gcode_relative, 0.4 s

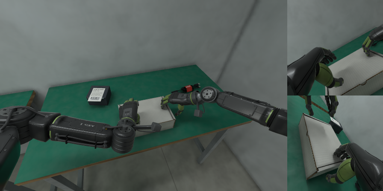R 544 -168 86, 13 20 -97, 48 85 23, 66, tips 15 7 124, 21 87 125, 5 88 126, -13 87 122, -28 89 109. L 482 4 150, 47 -19 -86, -88 -10 -46, 63, tips 15 -10 124, 21 -87 126, 4 -88 125, -13 -88 122, -27 -90 109. Base. Head -3 44. Camera 105 -7 634, 71 -3 -70, -5 -100 0

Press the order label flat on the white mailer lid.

T1 G91 G1 X11.2 Y2.4 Z54.9 A-5.7 B2.3 C4.4 S65.1
T1 M100 (middle) -1.1 -1.5 -1.1
T2 G91 G1 X33.1 Y88.5 Z-10.8 A4.9 B-3.8 C-2.2 S53.6
T2 M100 (thumb) 0.0 -2.2 0.0
T2 M100 (index) 0.0 3.3 0.0
T2 M100 (middle) 0.0 3.9 0.0
T2 M100 (ring) 0.0 5.7 0.0
T2 M100 (little) 0.1 5.3 0.1
